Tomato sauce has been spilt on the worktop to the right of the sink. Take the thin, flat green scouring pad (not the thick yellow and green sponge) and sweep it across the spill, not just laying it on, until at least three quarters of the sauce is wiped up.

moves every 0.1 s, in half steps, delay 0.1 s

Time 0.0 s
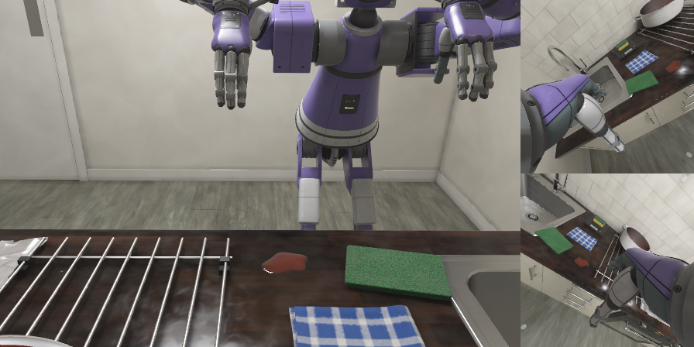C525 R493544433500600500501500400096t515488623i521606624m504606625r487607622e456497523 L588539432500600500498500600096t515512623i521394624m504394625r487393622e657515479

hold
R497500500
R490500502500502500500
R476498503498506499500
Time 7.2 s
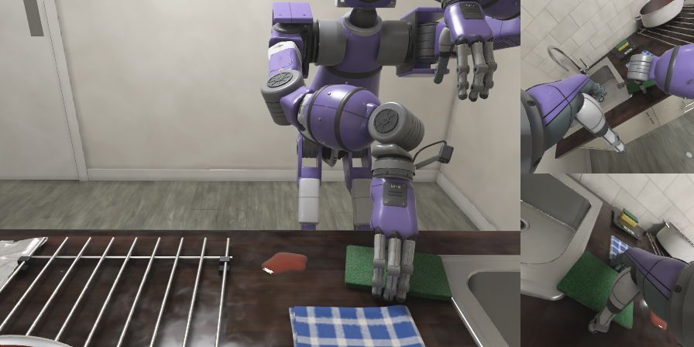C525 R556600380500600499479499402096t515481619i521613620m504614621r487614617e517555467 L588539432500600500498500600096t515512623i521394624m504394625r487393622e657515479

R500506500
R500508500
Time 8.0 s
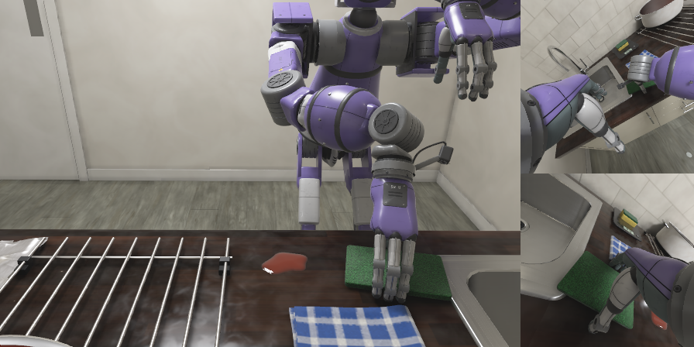C525 R556600380499600498479498402096t515480619i521613620m504614621r487614617e517555467 L588539432500600500498500600096t515512623i521394624m504394625r487393622e657515479

R499490502t500505503i500494503r500496503
Rt500507503i500492503m500494503r500496502
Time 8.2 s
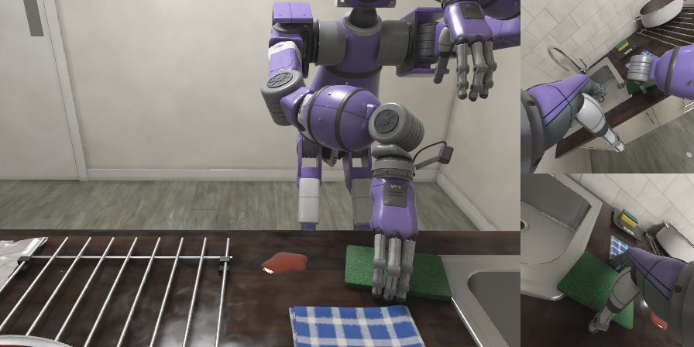C525 R556600380499600498479498402096t515482620i521611622m504612623r487610620e517555467 L588540432500600500498500600096t515512623i521394624m504394625r487393622e657515479

R500494500t500507502m500495502r500496501
Rt500503501i500499500m500501500r500496501
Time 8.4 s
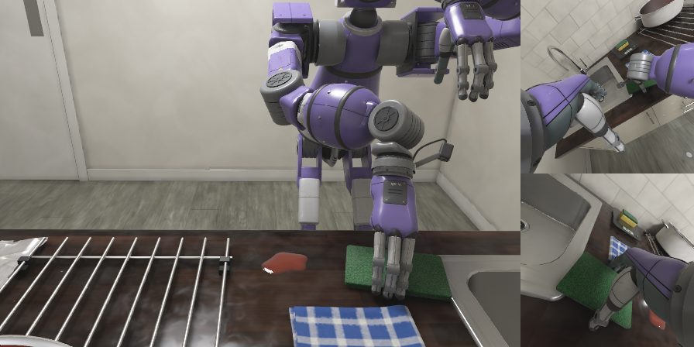C525 R556599380500600499479499402096t515485622i521607623m504609624r488609620e517555466 L588540432500600500498500600096t515512623i521394624m504394625r487393622e657515479

Rt500503501i500501500m500500499
Rt500498500m500498501
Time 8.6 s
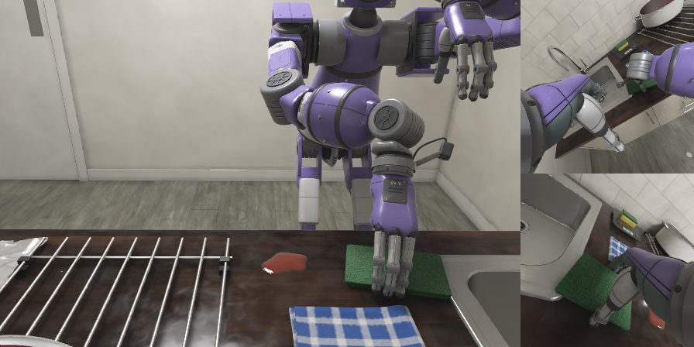C525 R556599380500600499479499402096t515489623i521605624m504607625r488606621e517555466 L588539432500600500498500600096t515512623i521394624m504394625r487393622e657515479

Ri500502499m500499500
Rt500501500i500499500m500499501
